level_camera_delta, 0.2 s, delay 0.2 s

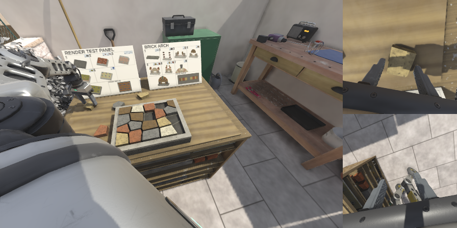R 490 289 -68, 0 100 -1, 13 -1 -99, 58. L -491 455 518, 0 100 0, -99 0 15, 62. Base. Head 37 47. Camera 497, 0 73 68, 100 0 0

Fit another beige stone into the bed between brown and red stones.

R500500500 L500501500500501500445
